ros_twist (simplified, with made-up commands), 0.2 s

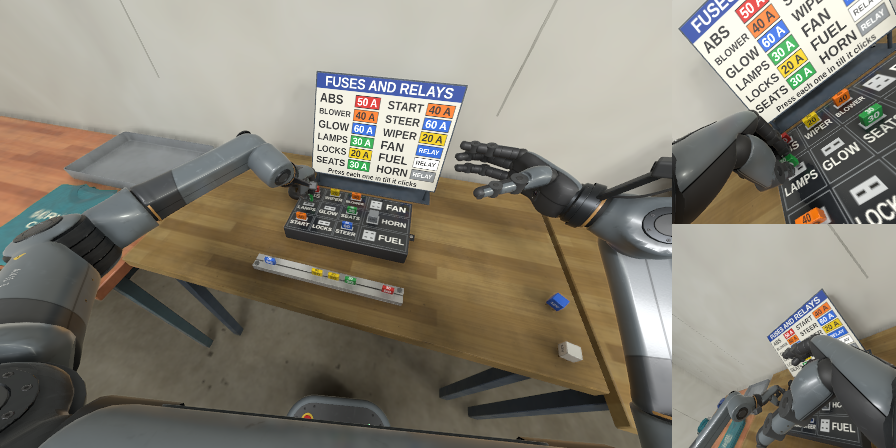R 470 -195 339, 8 99 -10, 100 -8 -5, 96, tips 17 -13 122, 29 106 123, 6 107 125, -18 107 121. L 660 132 83, 7 -5 -100, -98 19 -8, 2, tips 16 -35 123, 24 -54 125, 6 -54 124, -14 -43 56. Base. Camera 128 6 583, 65 5 -76, 8 -100 0

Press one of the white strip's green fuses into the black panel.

right_twist: {linear: {x: 0.000, y: 0.000, z: 0.000}, angular: {x: 0.00, y: 0.00, z: 0.00}}
right_gripper: {position: 0.096}
right_thumb: {thumb_x: 0.000, thumb_y: 0.000, thumb_z: 0.000}
right_index: {index_x: 0.000, index_y: 0.000, index_z: 0.000}
right_middle: {middle_x: 0.000, middle_y: 0.000, middle_z: 0.000}
right_ring: {ring_x: 0.000, ring_y: 0.000, ring_z: 0.000}
left_twist: {linear: {x: 0.000, y: 0.000, z: -0.017}, angular: {x: 0.00, y: 0.00, z: 0.00}}
left_gripper: {position: 0.000}
left_thumb: {thumb_x: 0.000, thumb_y: 0.000, thumb_z: 0.000}
left_index: {index_x: 0.000, index_y: 0.000, index_z: 0.000}
left_middle: {middle_x: 0.000, middle_y: 0.000, middle_z: 0.000}
left_ring: {ring_x: 0.000, ring_y: 0.000, ring_z: 0.000}
cmd_vel: {linear: {x: 0.000, y: 0.000}, angular: {z: 0.00}}
